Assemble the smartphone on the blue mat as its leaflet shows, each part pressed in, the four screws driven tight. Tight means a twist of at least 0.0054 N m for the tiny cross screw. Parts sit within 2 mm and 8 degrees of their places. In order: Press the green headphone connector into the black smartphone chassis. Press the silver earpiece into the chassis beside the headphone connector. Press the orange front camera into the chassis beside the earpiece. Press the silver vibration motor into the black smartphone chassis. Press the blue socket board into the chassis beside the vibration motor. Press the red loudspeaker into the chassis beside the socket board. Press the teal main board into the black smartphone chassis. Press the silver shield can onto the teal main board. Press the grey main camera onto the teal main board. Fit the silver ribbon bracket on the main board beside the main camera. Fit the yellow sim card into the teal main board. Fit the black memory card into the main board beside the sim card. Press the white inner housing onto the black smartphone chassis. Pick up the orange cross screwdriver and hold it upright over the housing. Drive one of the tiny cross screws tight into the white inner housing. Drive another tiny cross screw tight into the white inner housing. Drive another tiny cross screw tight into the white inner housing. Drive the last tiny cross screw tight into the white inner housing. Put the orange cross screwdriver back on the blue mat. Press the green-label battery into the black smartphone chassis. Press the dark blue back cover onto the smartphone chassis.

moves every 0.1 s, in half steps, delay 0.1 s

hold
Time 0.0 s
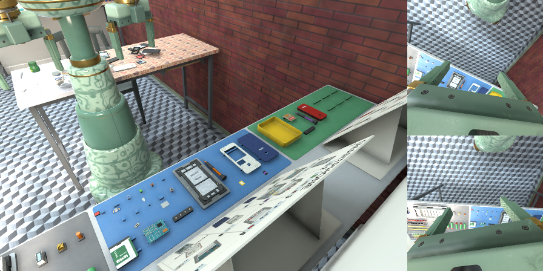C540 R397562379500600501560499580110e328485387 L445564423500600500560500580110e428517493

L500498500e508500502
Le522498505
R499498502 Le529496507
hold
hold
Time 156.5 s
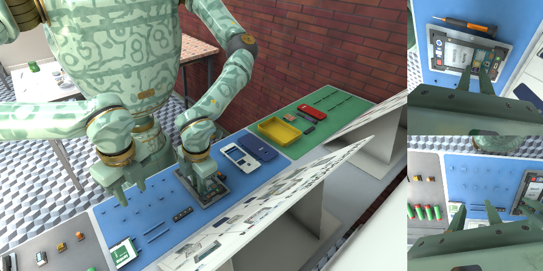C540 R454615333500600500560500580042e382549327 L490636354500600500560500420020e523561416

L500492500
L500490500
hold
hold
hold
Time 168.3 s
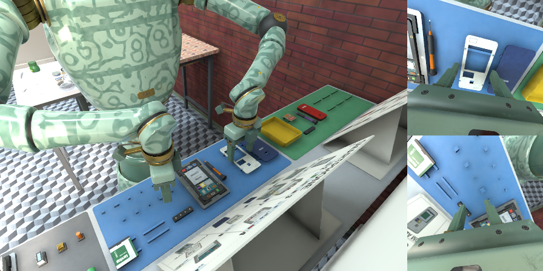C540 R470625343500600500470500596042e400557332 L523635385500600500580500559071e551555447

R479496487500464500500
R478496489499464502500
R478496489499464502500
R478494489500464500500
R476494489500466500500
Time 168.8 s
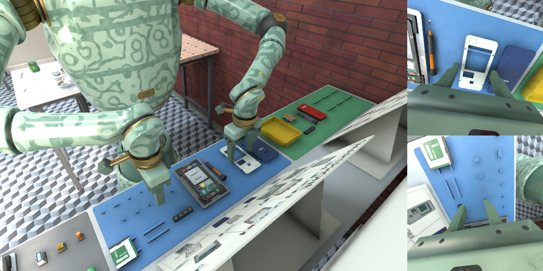C540 R464624339500600500440500580042e394557331 L523635385500600500580500559071e551555447

R476496489500466500500
R478496489500464500500
R479496487499464502500
R480496490499466502500
R482496490500472500500
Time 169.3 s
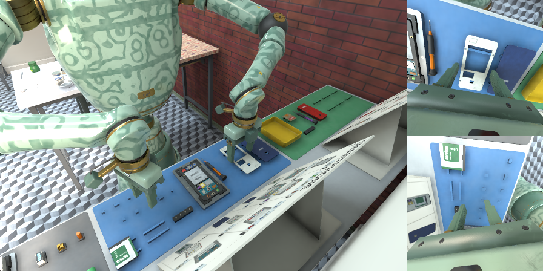C540 R458623336500600500417500556042e387556330 L523635385500600500580500559071e551555447

R485496493500476500500
R491498495500484500500
hold
R498500499500498500500
R498498499500498500500
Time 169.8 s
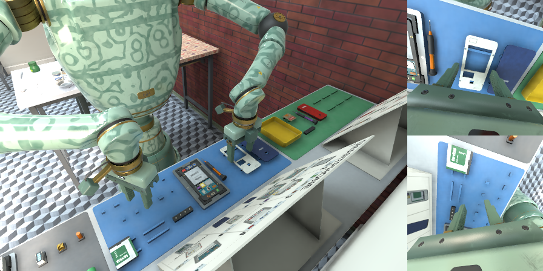C540 R456623335500600500409500542042e384556330 L523635385500600500580500559071e551555447

R496498499500496500500
hold
R498498501500498500500
R498498501500498500500
R498498499500496500500
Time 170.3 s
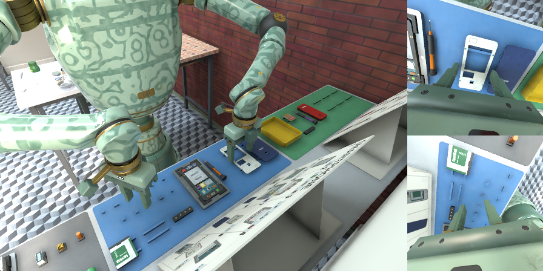C540 R455622334500600500408500540042e384555329 L523635385500600500580500559071e551555447

R498500499
R498500499500498500500
R498498499500498500500
R498498499500498500500
hold
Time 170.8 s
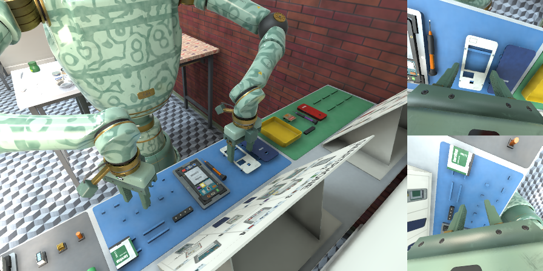C540 R455622334500600500407500537042e383555329 L523635385500600500580500559071e551555447

hold
L499504502
L499508502
L500508500
L500506500
L499506502
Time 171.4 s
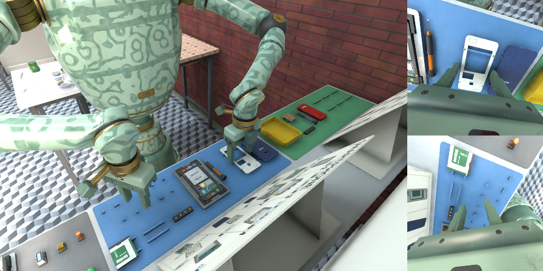C540 R455622334500600500407500537042e383555329 L523636385500600500580500559071e550556447

L499506502
hold
hold
L500498500500500500491
hold
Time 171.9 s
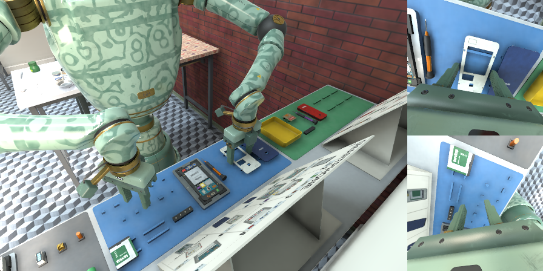C540 R455622334500600500407500537042e383555329 L523638385500600500580500559071e550556447

hold
hold
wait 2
L495480496
L486464491
L464472474
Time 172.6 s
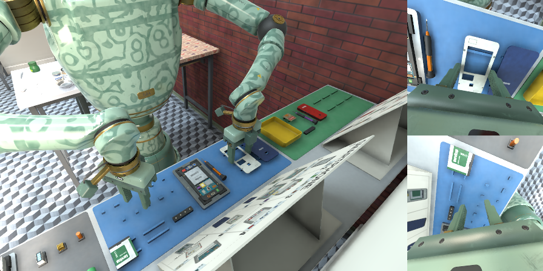C540 R455622334500600500407500537042e383555329 L523636385500600500580500559064e550556447

L442488457
L428496447
L421498444
L421498444
L425498446
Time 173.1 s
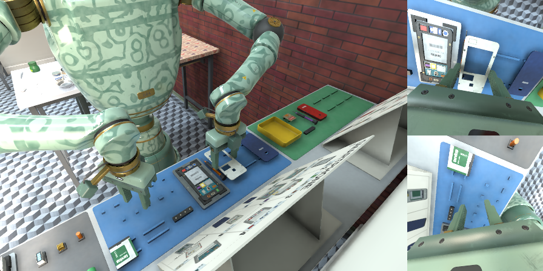C540 R455622334500600500407500537042e383555329 L508632374500600500580500559064e543556433

L435498453
L447500463499500502500
L465504477
L481508488
L492506493
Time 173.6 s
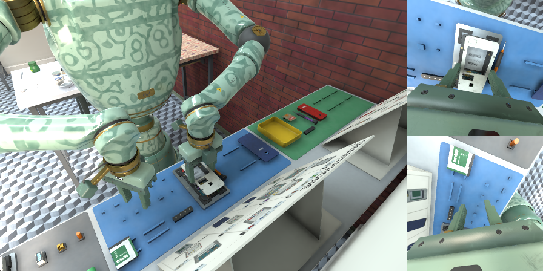C540 R455622334500600500407500537042e383555329 L492633362500600501580500559064e531557420

L497502497
hold
L499500502
hold
hold
hold
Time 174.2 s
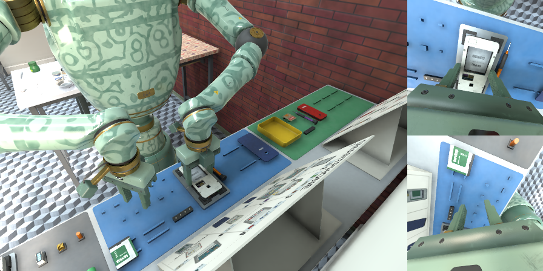C540 R455622334500600500407500537042e383555329 L491634362500600500580500559064e530558420

L500502500
L502506501
L501506502
L499504502
L500504500
L500504500
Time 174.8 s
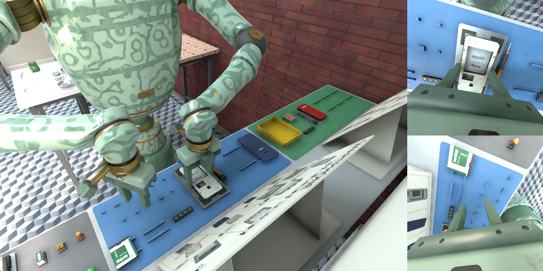C540 R455622334500600500407500537042e383555329 L491635362500600500580500559064e529559420

hold
hold
hold
L499500502500500500505
hold
hold
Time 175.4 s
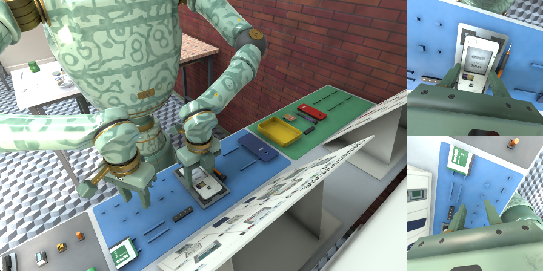C540 R455622334500600500407500537042e383555329 L491636362500600500580500559069e529559420

hold
L500496500
L500490500
L500488500
hold
hold
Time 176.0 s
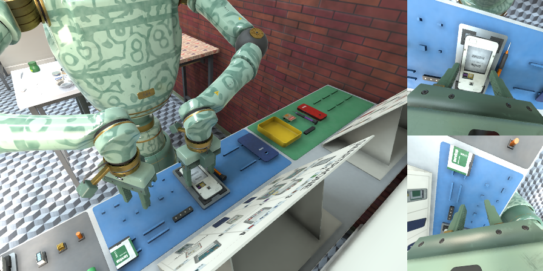C540 R455622334500600500407500537042e383555329 L491634362500600500580500559069e530559420

L500500500500500500479
hold
hold
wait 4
L499502502
L499504502
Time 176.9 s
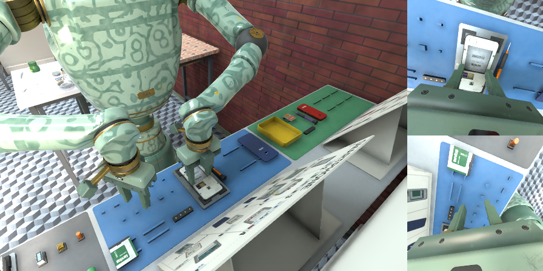C540 R455622334500600500407500537042e383555329 L491634362500600500580500559048e530558420

L500506500
L500504500
L500504500
L499508502
L499510502
L499512502
L499514502
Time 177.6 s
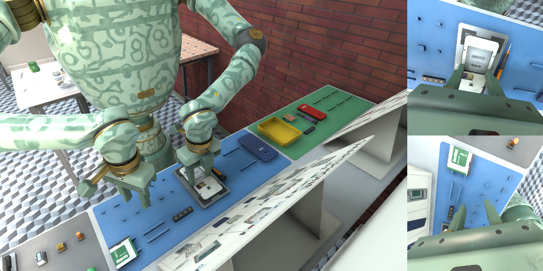C540 R455622334500600500407500537042e383555329 L491635361500600500580500559048e529559420

L499516502
hold
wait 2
L503496503500500500472
L510480507
L533474516500498500500
